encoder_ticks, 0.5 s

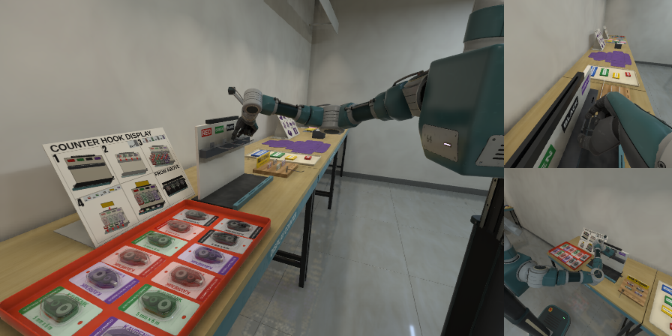R joints 61 52 -50 83 19 -99 130, 653 -460 227, 56 -17 -81, -26 -96 2, 18, tips 15 24 124, 15 70 126, 6 43 74, -10 40 66, -21 40 59. Torso joints 712. Base. Camera 400 585 400, 16 -94 -28, -98 -18 2
2738,2637,1477,2989,2262,927,3523,18,15,24,124,15,70,126,6,43,74,-10,40,66,-21,40,59,712,0,0,2048

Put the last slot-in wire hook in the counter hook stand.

2649,2737,1563,3158,2300,877,3688,19,15,23,124,15,70,126,7,43,74,-10,41,66,-21,39,60,712,0,0,2048
